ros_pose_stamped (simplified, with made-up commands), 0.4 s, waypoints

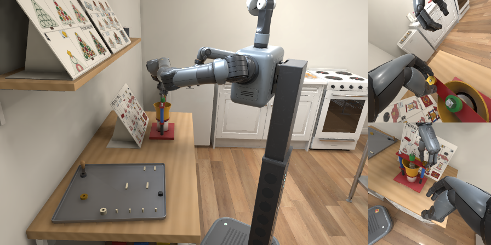R 514 -255 273, -32 13 -94, 83 51 -21, 40, tips 17 18 124, 26 75 125, 6 75 124, -15 75 121. L 634 -73 231, 0 2 -100, -16 99 2, 26, tips 17 -26 124, 25 -68 125, 6 -68 125, -13 -42 57. Base. Camera -258 1271 739, 44 -81 -40, -87 -49 3
right_pose: {position: {x: 0.5138, y: -0.2551, z: 0.2729}, orientation: {x: -0.494, y: -0.852, z: 0.024, w: 0.173}}
right_gripper: {position: 0.0400}
right_thumb: {thumb_x: 0.0165, thumb_y: 0.0185, thumb_z: 0.1238}
right_index: {index_x: 0.0261, index_y: 0.0750, index_z: 0.1245}
right_middle: {middle_x: 0.0056, middle_y: 0.0748, middle_z: 0.1245}
right_ring: {ring_x: -0.0151, ring_y: 0.0752, ring_z: 0.1212}
left_pose: {position: {x: 0.6343, y: -0.0734, z: 0.2312}, orientation: {x: -0.080, y: 0.997, z: 0.008, w: 0.002}}
left_gripper: {position: 0.0257}
left_thumb: {thumb_x: 0.0167, thumb_y: -0.0256, thumb_z: 0.1243}
left_index: {index_x: 0.0254, index_y: -0.0677, index_z: 0.1252}
left_middle: {middle_x: 0.0056, middle_y: -0.0679, middle_z: 0.1248}
left_ring: {ring_x: -0.0135, ring_y: -0.0422, ring_z: 0.0571}
base: {forward: 0.0000, left: 0.0000, turn_left: 0.000}

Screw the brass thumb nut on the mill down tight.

right_pose: {position: {x: 0.5138, y: -0.2557, z: 0.2728}, orientation: {x: -0.494, y: -0.852, z: 0.024, w: 0.173}}
right_gripper: {position: 0.0399}
right_thumb: {thumb_x: 0.0166, thumb_y: 0.0182, thumb_z: 0.1239}
right_index: {index_x: 0.0260, index_y: 0.0755, index_z: 0.1247}
right_middle: {middle_x: 0.0056, middle_y: 0.0745, middle_z: 0.1242}
right_ring: {ring_x: -0.0155, ring_y: 0.0755, ring_z: 0.1212}
left_pose: {position: {x: 0.6347, y: -0.0750, z: 0.2299}, orientation: {x: -0.439, y: 0.899, z: 0.004, w: 0.004}}
left_gripper: {position: 0.0301}
left_thumb: {thumb_x: 0.0168, thumb_y: -0.0232, thumb_z: 0.1243}
left_index: {index_x: 0.0253, index_y: -0.0696, index_z: 0.1250}
left_middle: {middle_x: 0.0056, middle_y: -0.0700, middle_z: 0.1248}
left_ring: {ring_x: -0.0135, ring_y: -0.0412, ring_z: 0.0611}
